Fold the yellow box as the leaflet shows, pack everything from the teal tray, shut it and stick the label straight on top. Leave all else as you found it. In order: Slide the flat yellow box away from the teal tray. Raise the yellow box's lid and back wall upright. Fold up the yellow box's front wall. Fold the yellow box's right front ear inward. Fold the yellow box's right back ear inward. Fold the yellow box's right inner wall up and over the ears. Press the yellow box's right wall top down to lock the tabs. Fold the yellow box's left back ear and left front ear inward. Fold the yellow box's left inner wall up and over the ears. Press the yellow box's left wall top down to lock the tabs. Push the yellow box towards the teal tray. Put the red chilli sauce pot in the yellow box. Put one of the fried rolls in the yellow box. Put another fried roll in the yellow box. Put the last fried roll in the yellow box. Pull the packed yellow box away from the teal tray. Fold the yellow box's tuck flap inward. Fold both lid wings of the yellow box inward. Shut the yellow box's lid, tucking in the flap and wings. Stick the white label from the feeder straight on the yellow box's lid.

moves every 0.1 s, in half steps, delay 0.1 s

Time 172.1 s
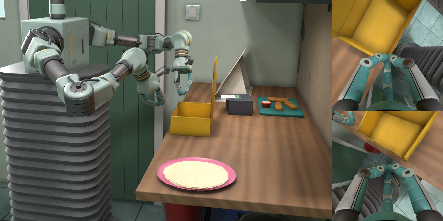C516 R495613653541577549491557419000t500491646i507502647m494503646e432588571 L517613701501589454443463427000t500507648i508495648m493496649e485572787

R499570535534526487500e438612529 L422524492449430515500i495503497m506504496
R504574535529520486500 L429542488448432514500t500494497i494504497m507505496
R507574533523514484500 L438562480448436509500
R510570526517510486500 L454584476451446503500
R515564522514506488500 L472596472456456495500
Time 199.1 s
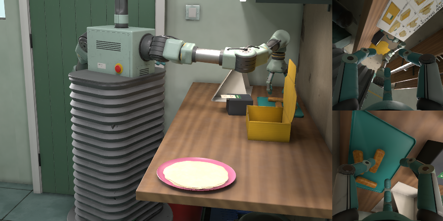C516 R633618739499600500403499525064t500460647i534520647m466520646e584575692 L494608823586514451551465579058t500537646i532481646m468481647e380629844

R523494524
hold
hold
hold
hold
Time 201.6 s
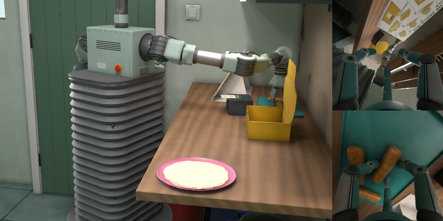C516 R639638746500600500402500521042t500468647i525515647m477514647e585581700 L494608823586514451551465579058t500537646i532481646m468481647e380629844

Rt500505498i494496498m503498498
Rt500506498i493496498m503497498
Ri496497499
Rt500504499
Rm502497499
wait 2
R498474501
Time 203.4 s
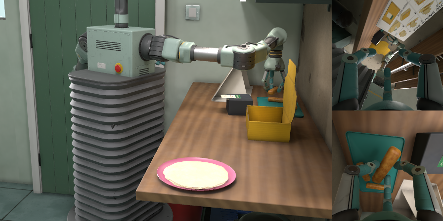C516 R625615730501600500421501561036t500471646i521512646m479512646e580571681 L494608823586514451551464579058t500537646i532481646m468481647e380629844

R408494380501590502500
R420494371501588502500e407444382
R435496364501586502500
R453500355501580502500
R470502351501576502500
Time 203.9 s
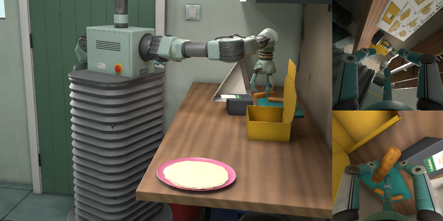C516 R610614706501600500468500595036t500471646i521512646m479512646e564560657 L494608823586514451551465579058t500537646i532481646m468481647e380629844

R482508349501570502500
R491516357500564500500
R495546385500548500500
R495574421500534500500e470526475
R496596459e489540487
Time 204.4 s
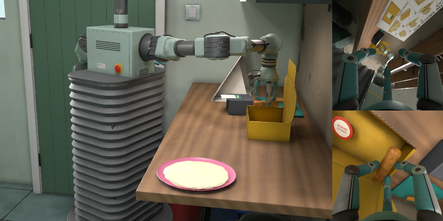C516 R607619680500600500510500599036t500471646i521512646m479512646e548556644 L494607823586514451551464579058t500537646i532481646m468481647e380629844

R498598482
R498584494
R497564499
R497540499
hold
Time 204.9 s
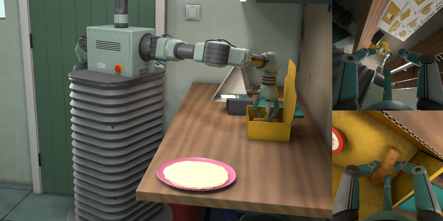C516 R607636676500600500516500599036t500471646i521512646m479512646e547562642 L494608823586514451551465579058t500537646i532481646m468481647e380629844

hold
hold
hold
Rt500503499i500498500m501499500
Rt500501500i500499500
Rt500499500i501500500m499500500
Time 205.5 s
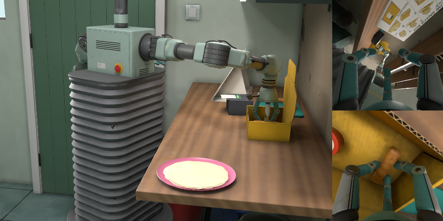C516 R607638676500600500516500599036t500471646i521512646m479512646e548563642 L494608823586514451551465579058t500537646i532481646m468481647e380629844

Rt500498500i502501500m498501500
Rt500497500i503502500m496502500
Rt500496500i504502500m496502500
Rt500497500
Rt500499500i504502500m497502500
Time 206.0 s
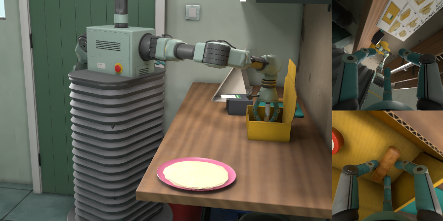C516 R607638676500600500516500599044t500466647i524514646m475514646e548563642 L494608823586514451551465579058t500537646i532481646m468481647e380629844

R497492499t500501500i503502500m497502500
R496474499i503502500
R496448499
R496414501
R498390505t500496500i504503500m496503500
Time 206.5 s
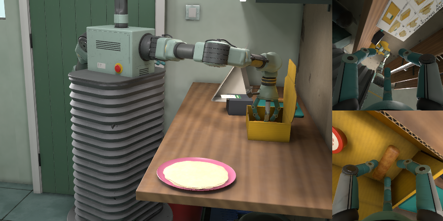C516 R607634676500600500516500599049t500467647i528516646m472516646e547562642 L494608823586514451551465579058t500537646i532481646m468481647e380629844

R497388533499502498500t500495500i505503500m495503500e505470507
R498402566499504498500e524482519
R497436605499508498500
R501464629499510496500
R508486642501510496500
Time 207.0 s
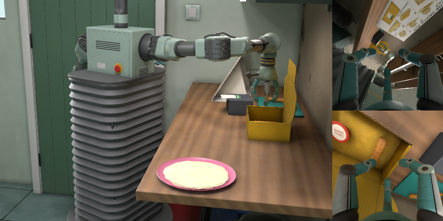C516 R607616686501600500518500598060t500462647i533519646m467519646e549557644 L494608823586514451551465579058t500537646i532481646m468481647e380629844

R519496644501510496500
R537500640501512496500
R554502634501512496500
R576504624501514496500
R590504615500512494500
